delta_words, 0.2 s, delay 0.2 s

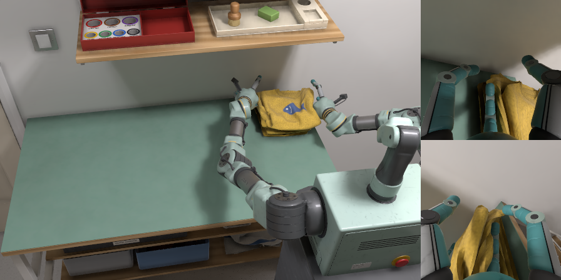R 438 1132 1411, -22 21 95, 9 98 -19, 66, tips 0 -68 146, 28 16 147, -14 18 147. L 182 1122 1433, 26 33 91, 44 -88 19, 66, tips 0 68 147, 28 -16 147, -18 -12 146. Base. Camera 1993, 1 70 71, 100 -1 0

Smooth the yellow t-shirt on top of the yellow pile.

R right 1 tipaway 0 open 3t500500500i501500500m486491499 L right 1 tipaway 0 open 1t500500501i500500500m498499501 B500500500
